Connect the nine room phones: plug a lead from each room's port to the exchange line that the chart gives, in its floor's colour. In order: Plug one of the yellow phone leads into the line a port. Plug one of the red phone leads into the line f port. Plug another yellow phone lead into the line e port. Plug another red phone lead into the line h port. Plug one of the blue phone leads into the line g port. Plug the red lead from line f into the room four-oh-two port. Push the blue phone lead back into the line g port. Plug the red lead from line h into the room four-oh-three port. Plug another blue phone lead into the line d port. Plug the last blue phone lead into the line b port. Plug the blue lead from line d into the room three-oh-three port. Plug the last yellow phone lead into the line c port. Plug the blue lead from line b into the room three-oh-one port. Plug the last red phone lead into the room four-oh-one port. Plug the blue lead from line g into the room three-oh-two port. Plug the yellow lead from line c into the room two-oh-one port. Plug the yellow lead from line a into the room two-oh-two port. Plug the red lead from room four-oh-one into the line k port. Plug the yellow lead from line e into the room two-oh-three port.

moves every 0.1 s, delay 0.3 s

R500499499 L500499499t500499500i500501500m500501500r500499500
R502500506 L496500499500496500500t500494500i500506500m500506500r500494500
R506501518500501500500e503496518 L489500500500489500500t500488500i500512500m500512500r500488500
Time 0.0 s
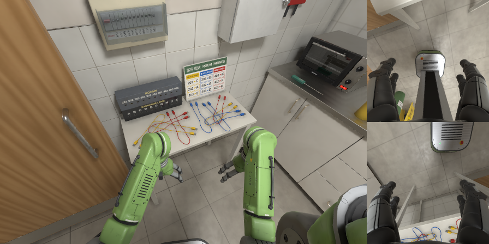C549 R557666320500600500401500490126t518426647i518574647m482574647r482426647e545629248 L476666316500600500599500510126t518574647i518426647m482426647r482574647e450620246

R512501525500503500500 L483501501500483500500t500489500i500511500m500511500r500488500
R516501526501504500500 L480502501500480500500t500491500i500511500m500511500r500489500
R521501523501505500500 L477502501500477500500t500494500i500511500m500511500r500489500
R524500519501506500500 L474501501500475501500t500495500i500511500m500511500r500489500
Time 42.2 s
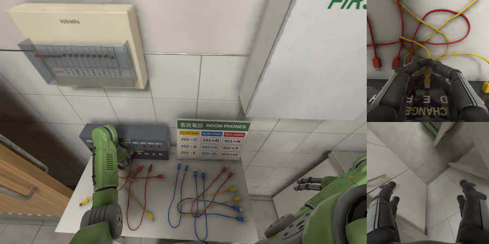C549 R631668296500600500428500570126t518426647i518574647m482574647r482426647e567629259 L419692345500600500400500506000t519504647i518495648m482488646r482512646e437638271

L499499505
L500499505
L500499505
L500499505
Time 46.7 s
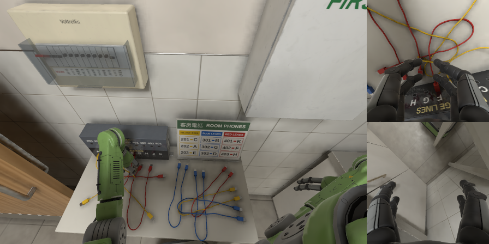C549 R631668296500600500428500570126t518426647i518574647m482574647r482426647e567629260 L432686337500600500408499539021t518518646i518481647m482481647r482519647e443640263

L500499499501500499500
hold
hold
hold
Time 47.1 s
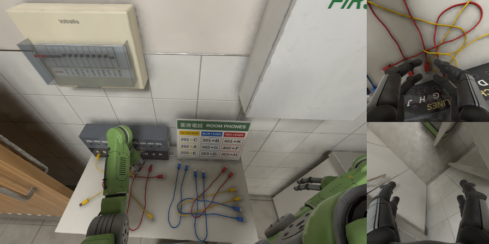C549 R631668296500600500428500570126t518426647i518574647m482574647r482426647e567629259 L436687339500600500410500543021t518518646i518481647m482481647r482519647e443639264

hold
hold
hold
hold
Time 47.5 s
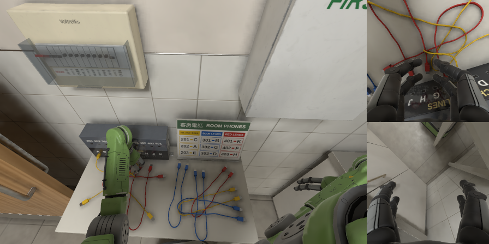C549 R631668296500600500428500570126t518426647i518574647m482574647r482426647e567629259 L436686340500600500410500543021t518518646i518481647m482481647r482519647e443639264

hold
hold
L499500500
hold
hold
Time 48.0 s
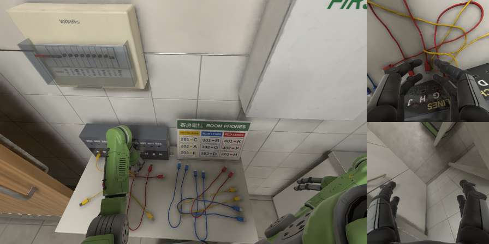C549 R631668296500600500428500570126t518426647i518574647m482574647r482426647e567629259 L436686340500600500410500543021t518518646i518481647m482481647r482519647e443639264

hold
L501506501500493500500
L503513504500486500500
L505520506500483500500
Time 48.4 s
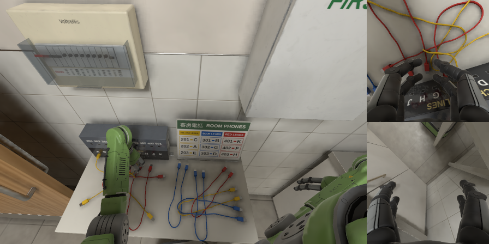C549 R631668296500600500428500570126t518426647i518574647m482574647r482426647e567629259 L436687340500600500409500542021t518518646i518481647m482481647r482519647e443639264

L505523506500484500500
L503520503501490500500
L501514500
L499509498
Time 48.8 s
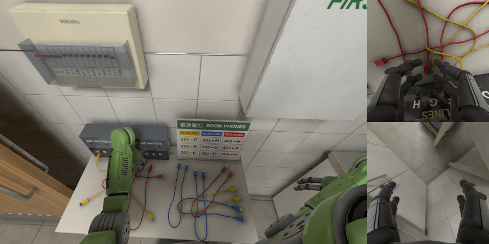C549 R631668296500600500428500570126t518426647i518574647m482574647r482426647e567629259 L438695342500600499402500522021t518518646i518481647m482481647r482519647e444640266

L498506498
L497503496
L497502494r500502501
L496502492
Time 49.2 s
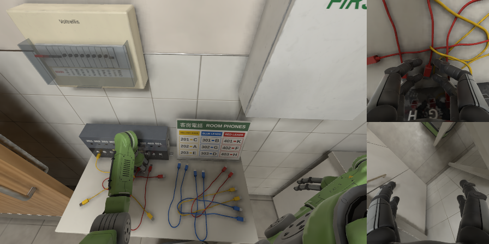C549 R631668296500600500428500570126t518426647i518574647m482574647r482426647e567629260 L438699343499600501402499519021t518518646i518481647m482481647r482517646e444641266

L496502492t500498501i500504500m500503500r500499501
L497501494t500496500i500506500m500505500r500495500
L498501496t500495500i500506500m500506500r500495500
Lt500494500i500506500m500506500r500494500
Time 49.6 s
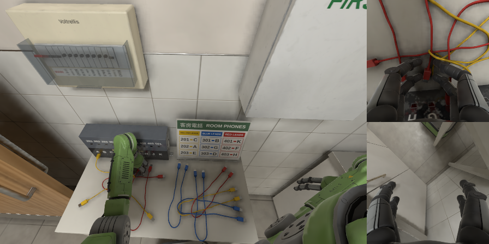C549 R631668296500600500428500570126t518426647i518574647m482574647r482426647e567629259 L437699340499600501402499519018t518517647i518483647m482482647r482516647e444642263

Li500506500m500501500r500499500
Lt500494499i500506499
Lt500494499i500506499r500500499
Lt500494500i500506500m500501499
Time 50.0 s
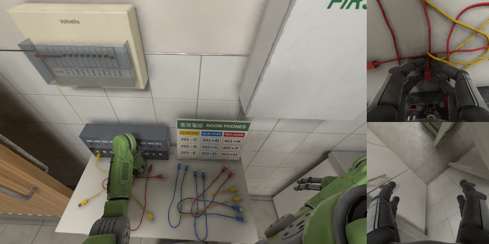C549 R631668296500600500428500570126t518426647i518574647m482574647r482426647e567629259 L437699340499600501402499519007t518513647i518490647m482484648r482513647e444642263

Lt500495500
Lt500499499i500506500
Lt500492496i500510495m500510496r500491497
Lt500479489i500526484m500527487r500474487
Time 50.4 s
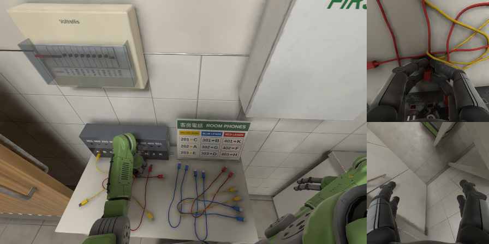C549 R631668296500600500428500570126t518426647i518574647m482574647r482426647e567629259 L437699340499600501402499519001t518510648i518493648m482484647r482513647e444642263

Lt500469481i500539470m500540475r500461475
Lt500466478i500542465m500543470r500458470
Lt500469480i500540468
Li500539468m500542471
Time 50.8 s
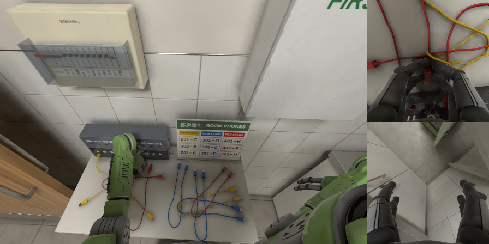C549 R631668296500600500428500570126t518426647i518574647m482574647r482426647e567629259 L437699340500600500402499519000t518507646i518498646m482487646r482511646e444642263

hold
hold
hold
hold
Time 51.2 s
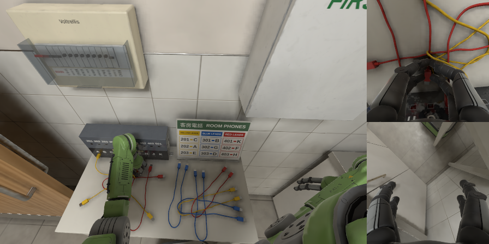C549 R631668296500600500428500570126t518426647i518574647m482574647r482426647e567629259 L437699340500600500402500519000t519508647i518498646m482487646r482511646e444642263

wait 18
L500501502
L500501505
L500500504
Lt500469480i500538469m500541472r500459472
Lt500478486i500528480m500532481r500468481
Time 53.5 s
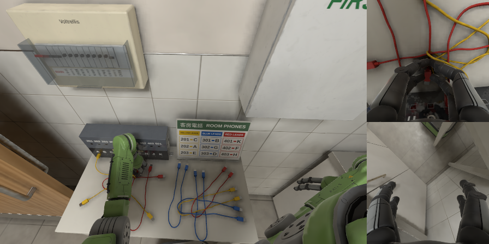C549 R631668296500600500428500570126t518426647i518574647m482574647r482426647e567629259 L437699341500600500402500519000t519508647i518498645m482487646r482511646e444642265

Lt500496496i500505495m500512495r500489495
Lt499509500i500486501m500496500r500505500
Lt499511501i500483502m500494501r500507501
L499500500t499511501i500482502m500494500r500507500
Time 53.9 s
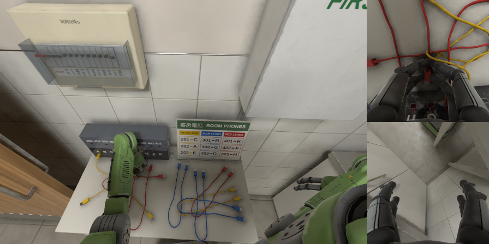C549 R631668296500600500428500570126t518426647i518574647m482574647r482426647e567629259 L437699342500600500402500519000t519508646i518498645m482487646r482512646e444642265

Lt500509501i500491501r500507500
Lt500508501i500498500m500499500r500506500
Lr500505501
L497500497t500499500i500505499m500505499r500497500
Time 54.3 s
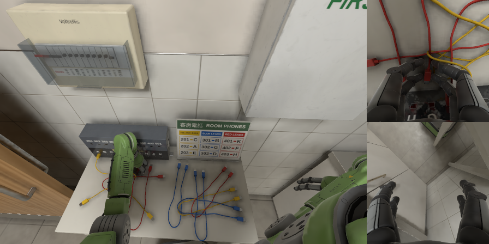C549 R631668296500600500428500570126t518426647i518574647m482574647r482426647e567629259 L438699342500600500402500519019t518517646i518481646m482481646r482517646e444642265

L496500494t500490497i500515494m500515494r500485495
L497500494t500479491i500528486m500529486r500471486
Lt500471485i500537477m500538476r500462476
Lt500478488i500528482m500538476r500462475
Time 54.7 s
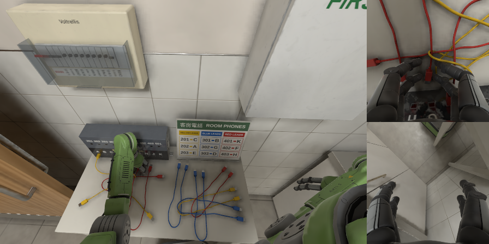C549 R630668296500600500428500570126t518426647i518574647m482574647r482426647e567629259 L437699341500600500402500519020t518519646i518483646m482483646r482517646e443642264

Lt500478488
Li500527482m500539475r500462475
Lt500479488
hold
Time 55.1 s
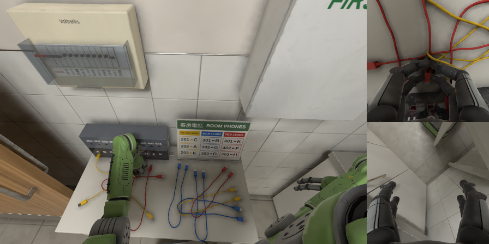C549 R631668296500600500428500570126t518426647i518574647m482574647r482426647e567629259 L437699340500600500402500519000t518506642i518497641m482487644r482512644e444642263

Li500528481r500461475
hold
Lt500478487i500529480m500540474r500461474
hold
Lr500460474
L499499499
L499494499t500478486
L499488498502500499500m500541473r500460473
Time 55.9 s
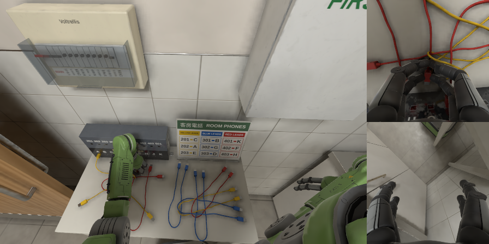C549 R631668296500600500428500570126t518426647i518574647m482574647r482426647e567629259 L437699340500600500402500519000t518506643i518497642m482487645r482512645e444642263

L500481497503500499500
L504477496502498500500
L515484497502493500500
L525493500502488499500
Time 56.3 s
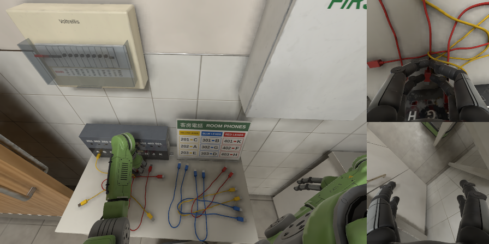C549 R631668296500600500428500570126t518426647i518574647m482574647r482426647e567629259 L437695340501600503402500519000t518506643i518497642m482487645r482511645e444642262

L523500507502488499500
L515503514502490500500
L507504513502494500500
L503503508503498499500
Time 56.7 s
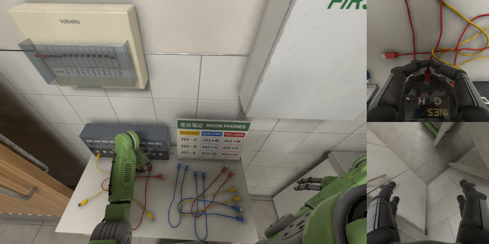C549 R631668296500600500428500570126t518426647i518574647m482574647r482426647e567629259 L445691341500600506400500505000t518507643i518497641m482487645r482511645e446642261

hold
hold
L499499499
hold
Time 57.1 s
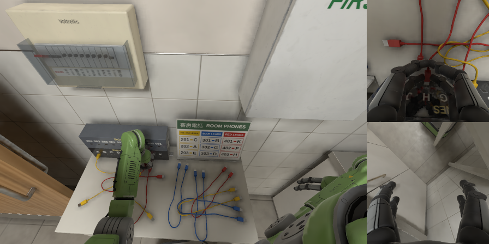C549 R631668296500600500428500570126t518426647i518574647m482574647r482426647e567629259 L448692345500600509400500500000t518506643i518497641m482487645r482511645e446642263

L499500499500499500500
hold
hold
hold
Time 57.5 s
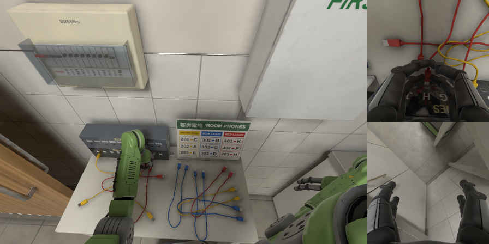C549 R631668296500600500428500570126t518426647i518574647m482574647r482426647e567629259 L448692345500600509400500499000t518506643i518497641m482487645r482511645e446642263

L500499499
L499499502
L499499504
L499499505
L500500505
L500499505
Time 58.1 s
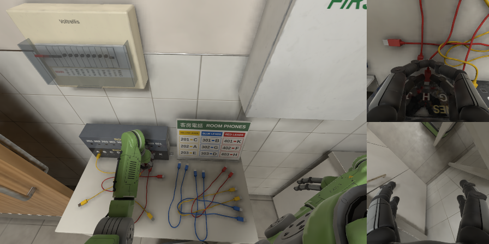C549 R631668296500600500428500570126t518426647i518574647m482574647r482426647e567629259 L448692346500600509400500499000t518506643i518497641m482487645r482511645e446642264

L499498504
L499499504
L499499506
L499499507
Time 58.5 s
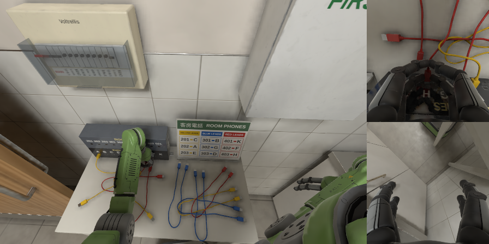C549 R631668296500600500428500570126t518426647i518574647m482574647r482426647e567629259 L448692348500600509400500499000t518506643i518497641m482487645r482511645e446641266

L499499507
L499499508
L499499509
L499499510
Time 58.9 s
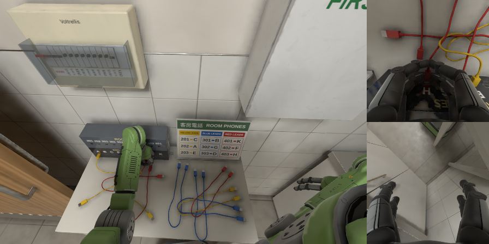C549 R631668296500600500428500570126t518426647i518574647m482574647r482426647e567629260 L448692350500600508400500499000t518506643i518497641m482487645r482511645e446640269

hold
L499499505
L499499503
L499499501
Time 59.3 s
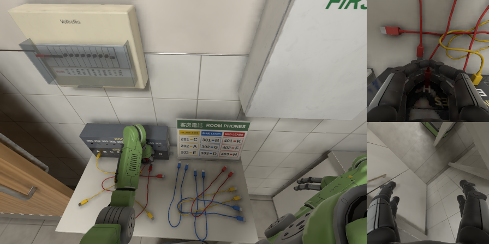C549 R631668297500600500428499570126t518426647i518574647m482574647r482426647e567629260 L448692352500600508400500499000t518506643i518497641m482487645r482511645e446640271

L499500499
L499500498
L499499498
hold
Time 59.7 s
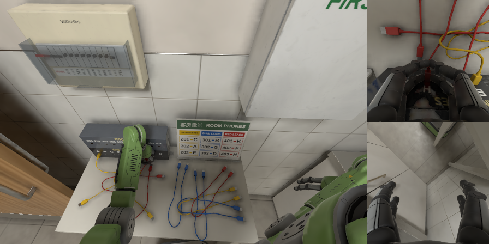C549 R631668296500600500428500570126t518426647i518574647m482574647r482426647e567629260 L448692351500600509400500499000t518506643i518497641m482487645r482511645e446640269

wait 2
L499500498m500540473
Lt500485492i500520488m500532483r500469483
Lt500500499i500501500m500512496r500489496
Lt500511503i500487505m500496501r500505501
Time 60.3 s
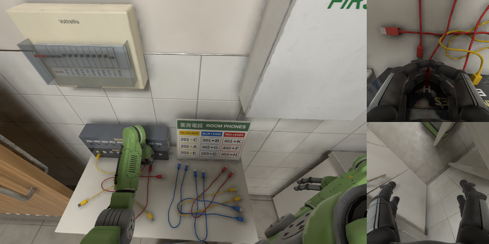C549 R631668296500600500428500570126t518426647i518574647m482574647r482426647e567629259 L448692350500600509400500499000t518506643i518497641m482487645r482511645e446640268

Lt500512503i500485505m500494501r500507501
Lt500511503m500494501r500507501
Lt500504502
Lt500500501m500499500r500501500
L500498499t500499500
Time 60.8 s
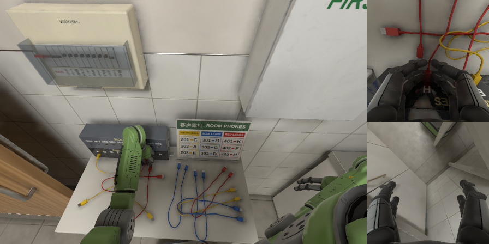C549 R631668296500600500428500570126t518426647i518574647m482574647r482426647e567629259 L448692350500600509400500499016t518517646i518486646m482483646r482516646e446640268

L500492498m500501500
L500487496499500500500
L502488487498501500500
L507493475
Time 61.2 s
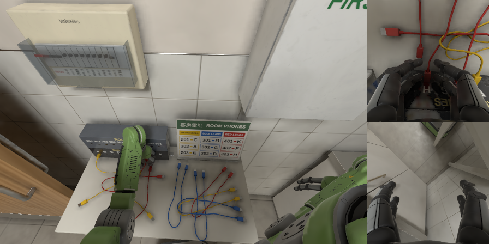C549 R631668296500600500428500570126t518426647i518574647m482574647r482426647e567629259 L448690350500600509400500499021t518519647i518482647m482481647r482519646e446640268

L515497467499502500500
L524500464498503500500
L535501469498505500500
L544501477498506500500
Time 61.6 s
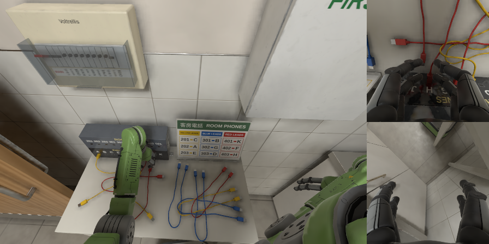C549 R631668296500600500428500570126t518426647i518574647m482574647r482426647e567629259 L451687341500600507400500501021t518519647i518482647m482481647r482519646e447642261

L549502490498507500500
L550503501498506500500
L546504511498505499500
L540504517498504499500
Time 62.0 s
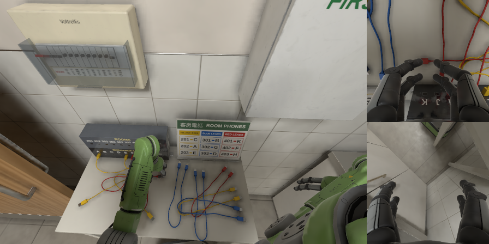C549 R631668296500600500428500570126t518426647i518574647m482574647r482426647e567629260 L469688332500600505400499509021t518519647i518482647m482481647r482519646e451643256

L530505519498503499500
L520505518
L512505514499501499500
L506505510
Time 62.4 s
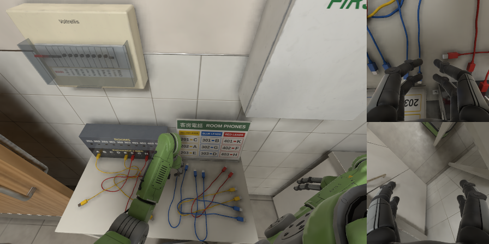C549 R630668296500600500428500570126t518426647i518574647m482574647r482426647e567629259 L486690337499600501401499515021t518519647i518482647m482481647r482519646e458640266

hold
L499500501
hold
hold
